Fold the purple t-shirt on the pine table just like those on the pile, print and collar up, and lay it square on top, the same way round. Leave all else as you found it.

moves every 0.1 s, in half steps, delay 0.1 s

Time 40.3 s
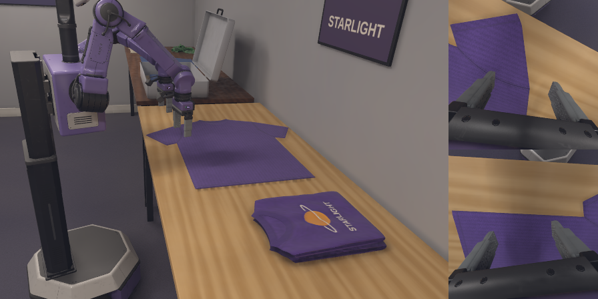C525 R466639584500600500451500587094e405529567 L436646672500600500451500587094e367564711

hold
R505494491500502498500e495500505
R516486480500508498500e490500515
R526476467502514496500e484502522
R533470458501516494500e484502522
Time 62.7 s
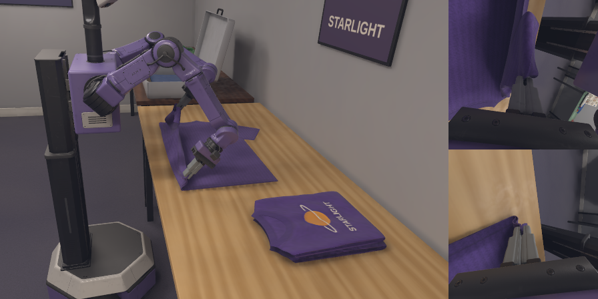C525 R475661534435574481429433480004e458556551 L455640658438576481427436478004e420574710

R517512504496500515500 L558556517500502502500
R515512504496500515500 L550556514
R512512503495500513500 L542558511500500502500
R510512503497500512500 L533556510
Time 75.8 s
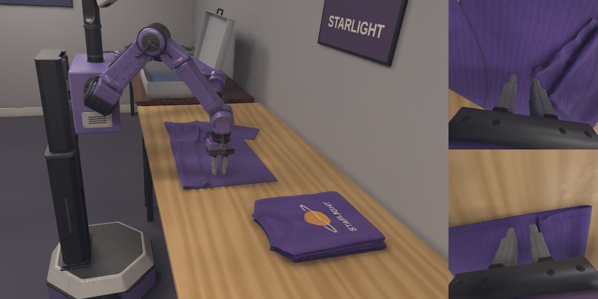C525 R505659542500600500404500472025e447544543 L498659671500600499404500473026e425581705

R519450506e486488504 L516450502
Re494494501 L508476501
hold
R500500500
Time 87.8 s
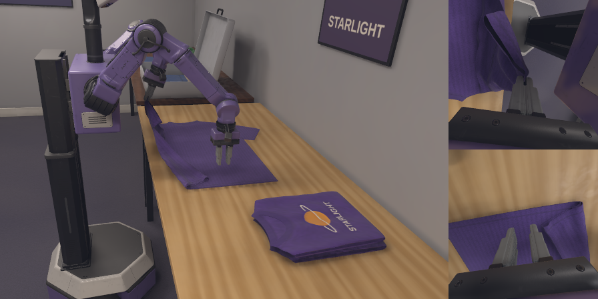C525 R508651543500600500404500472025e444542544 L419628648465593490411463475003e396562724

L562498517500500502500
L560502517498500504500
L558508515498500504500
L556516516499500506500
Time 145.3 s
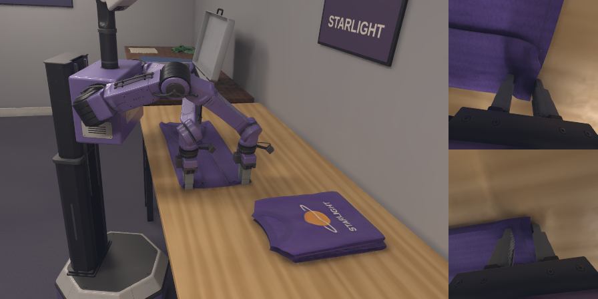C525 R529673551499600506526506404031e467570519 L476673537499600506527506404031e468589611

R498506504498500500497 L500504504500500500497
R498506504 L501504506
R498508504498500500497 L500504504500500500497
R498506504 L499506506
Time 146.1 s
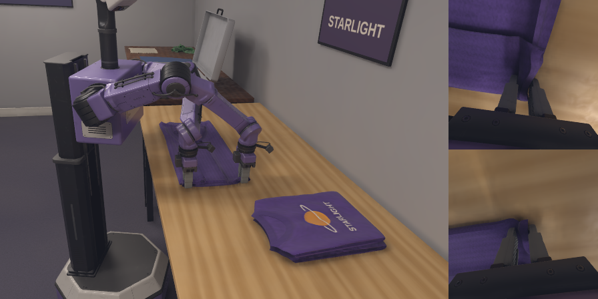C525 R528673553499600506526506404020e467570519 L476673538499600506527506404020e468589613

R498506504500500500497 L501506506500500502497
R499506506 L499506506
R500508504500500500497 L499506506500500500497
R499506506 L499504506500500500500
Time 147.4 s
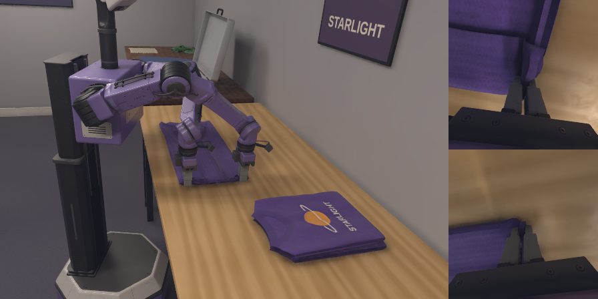C525 R528673554499600506526506404010e467570521 L475673540499600506527506404011e469588614

R500506500500500500497 L500506502500500502496
hold
R500508500500500500497 L500506502500500500497
hold
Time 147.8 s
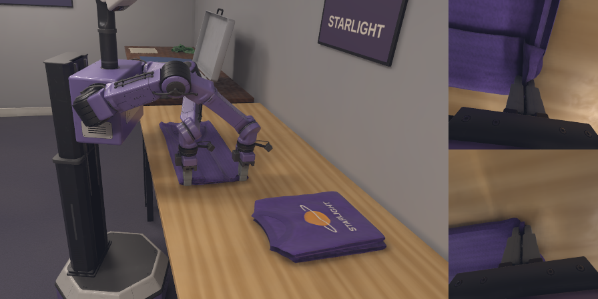C525 R528673554499600506526506404007e467570520 L475673540499600506526506404008e469588614

hold
hold
R502508500500500502497
hold
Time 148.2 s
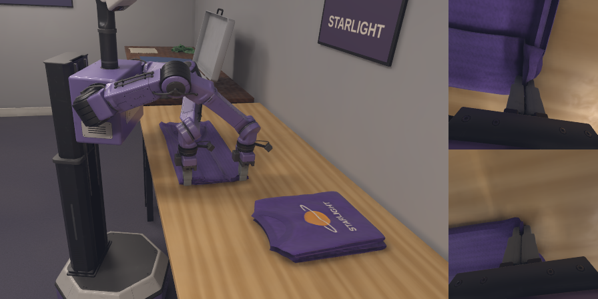C525 R528673554499600506527506404005e467570520 L475673540499600506527506404007e469588614

hold
hold
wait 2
R500508500e503514477
Re507528455
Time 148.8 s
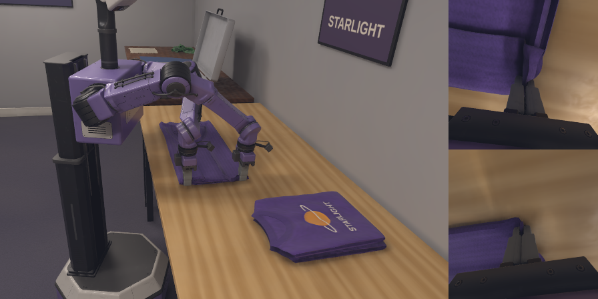C525 R528673554499600506527506404005e467570520 L475673540499600506527506404007e469588614

Re507540441
Re507548441
Re506552445
Re504558445
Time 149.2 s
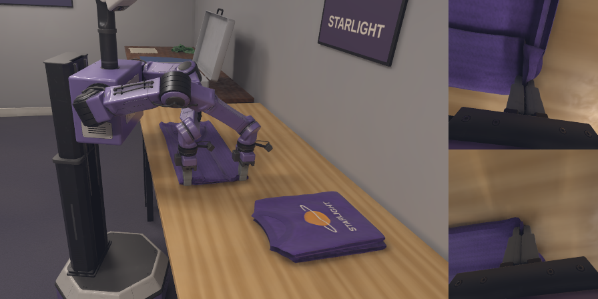C525 R528673555499600506527506404005e468575512 L475673540499600506527506404007e469588614

Re502562449
Re501564456
R502500500 L500500504500500502500
R500490504498500500500e498520486 L499490508
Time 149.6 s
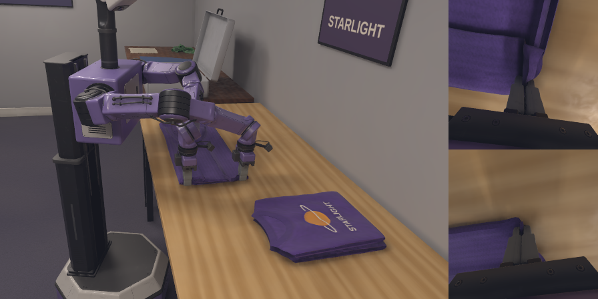C525 R528673555499600506527506404005e468585503 L475673540499600506527506404007e469588614

R499482508e498496498 L497480512
R496474515e498488502 L496474517
R494468519e499482506 L496468519498498500500
R494464521 L494466519
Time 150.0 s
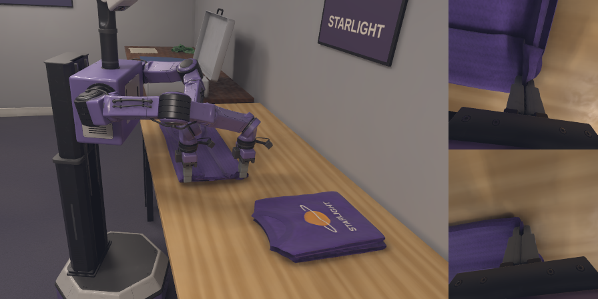C525 R527670556499600505527506404005e468586501 L475670542498600506526506404007e470586617

R495462523 L494464521
R495462523498500500500 L493464523
R493460527 L491460527
R492456531 L492456531498500500500
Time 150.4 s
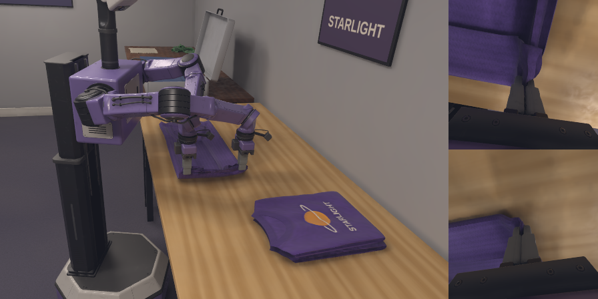C525 R526663560498600505527505404005e468583503 L474663546498600505527505404007e471581621

R490452535498500498500 L490452535
R489448540 L489448540496500500500
R487446546496500498500 L487444544
R485442548 L486444550498500498500
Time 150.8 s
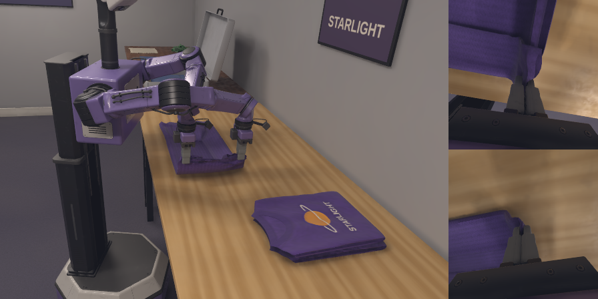C525 R525655566499600504526504404005e468578506 L472655552498600503527504404007e472575629

R486442552496500498500 L486442552498500498500
R486442552496500498500e498476536 L486444554496500498500
R484446554496500498500 L486444552
R486448554496500500500 L486446552498500500500
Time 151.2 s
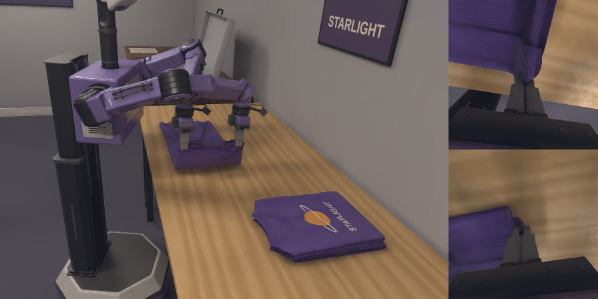C525 R522644575500600501526501404005e467572513 L470644561500600501527501404007e471569640

R486450552496500500500 L484450552498500500500
R486450552 L484452552
R484454552498500498500 L484454552498500500500
R484454554498500498500 L484454552498500500500
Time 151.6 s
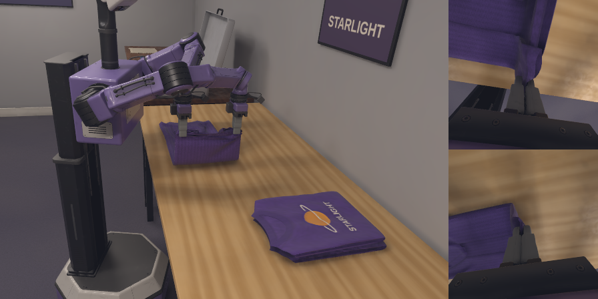C525 R520635585500600499527499404005e467569520 L467635570500600499527499404007e469564652

R484456554496500498500 L484456554498500500500
R484456556 L484456556498500500500
R485458558496500498500 L484456556498500498500
R485458558 L484458556
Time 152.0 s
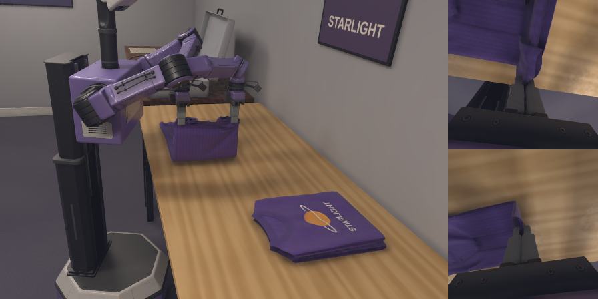C525 R517628594500600497527497404005e465565529 L465627580500600498527498404007e466561663

R485458558498500498500e492498553 L482460556498500500500
R485460558498500498500e492506553 L483460558498500500500
R483462558 L483462560
R485464558498500498500 L485464558498500500500
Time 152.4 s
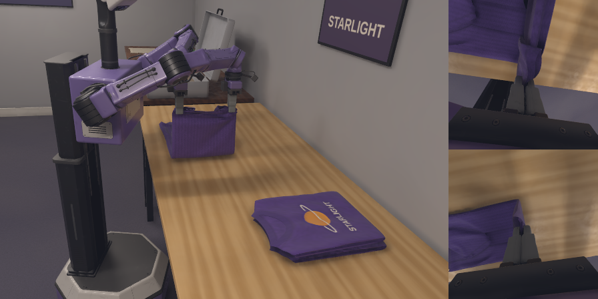C525 R514620605501600496526496404005e463565538 L462620590501600496527496404007e460559675

R487474544 L487474542
L492486521
R498498504
hold
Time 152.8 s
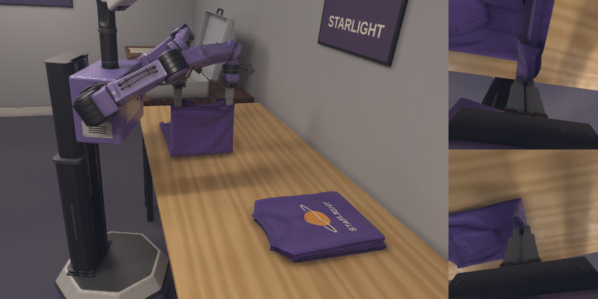C525 R512616612502600495526494404005e461565547 L460616597501600495527495404007e455559683

hold
hold
R498500502498500500500
hold
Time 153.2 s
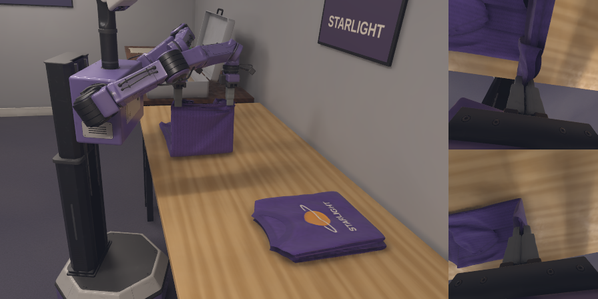C525 R512616611502600495526495404005e461565547 L460616597501600495527495404007e455559683

R500500498
hold
L500500500
hold
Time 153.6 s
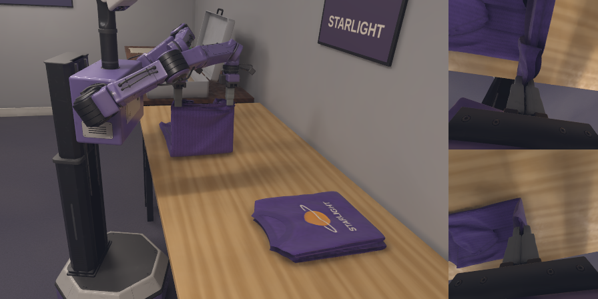C525 R512616611501600495526494404005e461565547 L460616597501600495527495404007e455559683

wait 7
R502500498
B500500501
L500500498 B500500503
R500500498 B500500504
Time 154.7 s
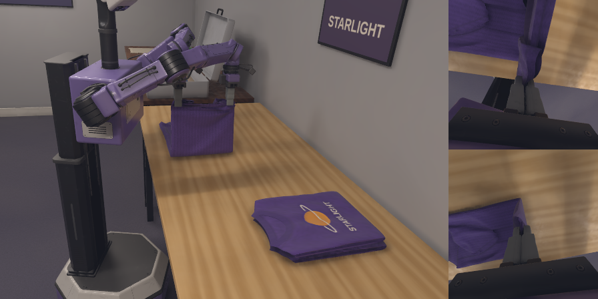C525 R512616611501600495526494404005e461565547 L460616597501600495527495404007e455559683

R500500496 L500500496500502500500 B500500506
R501498494500502500500 L500500496 B500500507
R501498490 L501498494 B500500508
R503498488500504500500 L501498494500502500500 B500500509
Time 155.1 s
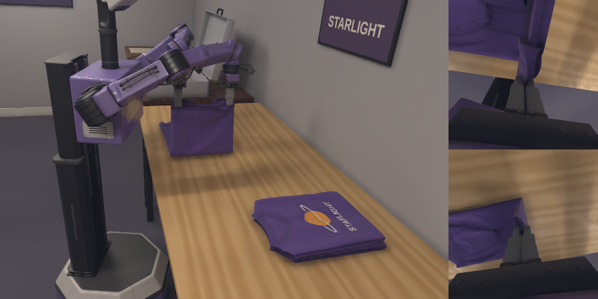C525 R512616612501600495528494404005e462565547 L460616597501600495528495404007e454559684

R502500484 L501500492500504500500 B500500510
R504500481500504500500 L501500490 B500500511
R504500479500504500500 L501500488500504500500 B500500512
R505498477500506500500 L502498486498504500500 B500500514
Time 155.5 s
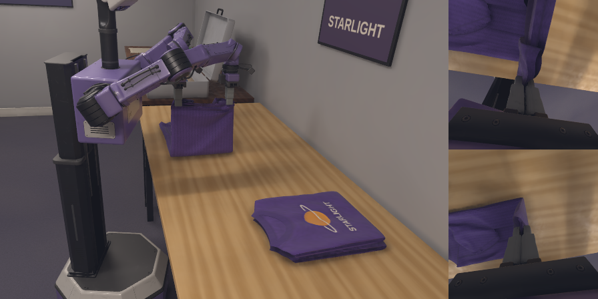C525 R512616613501600495528495404005e463564547 L460616598501600495528495404007e452559684

R505498477 L502500486498506500500 B500500515
R505498475500506500500 L502500484500506500500 B500500516
R505500471500506500500 L500500484500508498500 B500500516
R506500467500508500500 L502500482500508498500 B500500517
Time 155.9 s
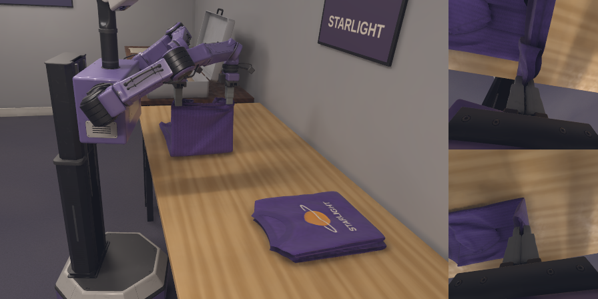C525 R512616615501600495529495404005e465563547 L460616599501600495529495405007e449558685

R506500465498508500500 L502500480500508500500 B500500518
R506500465498508500500 L504500479500506500500 B500500520
R508500465500508500500 L504500479500508500500 B500500521
R508500463500508500500 L503500477498508500500 B500500521
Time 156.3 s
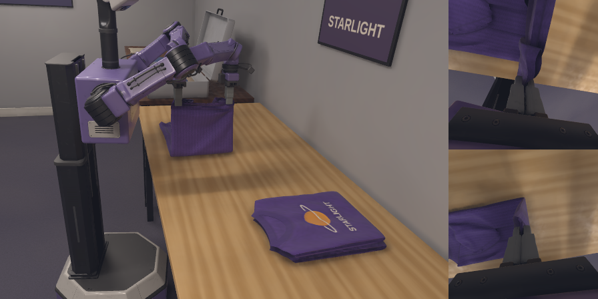C525 R511616615501600495529494404005e468561546 L460616599501600495530495405007e446557685

R509498459500508500500 L503498475498510500500 B500500522
R509500457500510500500e508494461 L503498473500510500500 B500500523
R509500455500510500500e507494459 L503500473500510500500 B500500524
R509500455500510500500e505494459 L503500473500510500500 B500500524
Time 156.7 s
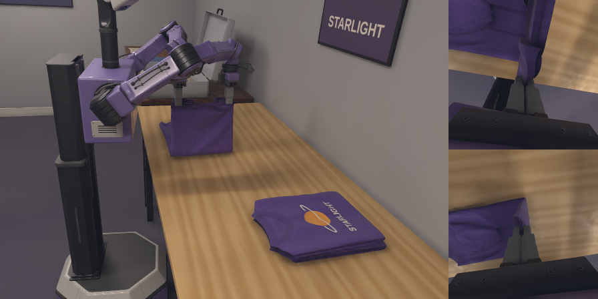C525 R511616616501600495530495405005e471559544 L460616600501600495530495405007e442557685

R511500452498510500500e501492460 L503500471500510500500 B500500524
R510498450498510498500 L503498471500510500500 B500500525
R510498450498512498500 L505500471500510500500 B500500525
R510498448500512500500 L505500471500512500500 B500500526
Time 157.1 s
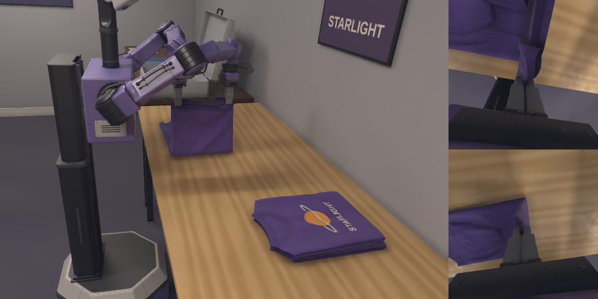C525 R511616616502600495530494405005e475558543 L459616600501600495531495405007e438556684

R510500448500512500500 L504500469500512500500 B500500526
R510500448500512500500 L504500469500512500500 B500500527
R510500448500512500500 L504500467498512500500 B500500527
R512500446500512500500 L504500469498512498500 B500500527
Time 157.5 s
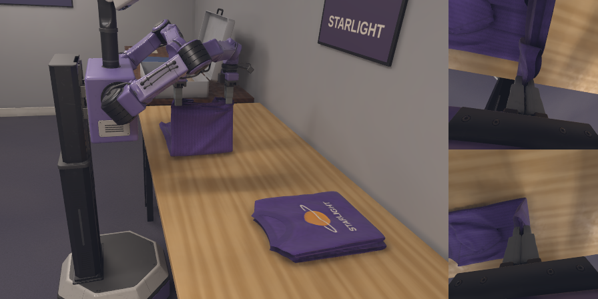C525 R511616616502600495530495405005e479556541 L460616600501600495531495405007e434556682

R512498446500512500500 L504500467498512498500 B500500527
R512498444498512500500 L504500467500512500500 B500500527
R512500444498512500500e502500451 L504500467500512500500 B500500528
R512500444498512500500 L504500467500512500500 B500500528
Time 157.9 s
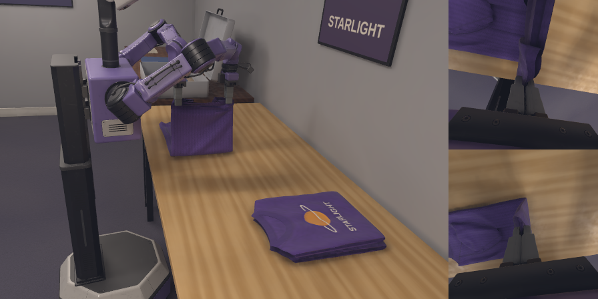C525 R511616616502600495530495405005e482555540 L459616600501600495531495405007e430556681

R512500444500512500500 L504500467500512500500 B500500527
R512500444500512500500 L504500467500512500500 B500500526
R512500444500512500500 L504498467500512500500 B500500526
R512500444498512500500 L504498467500512500500 B500500527
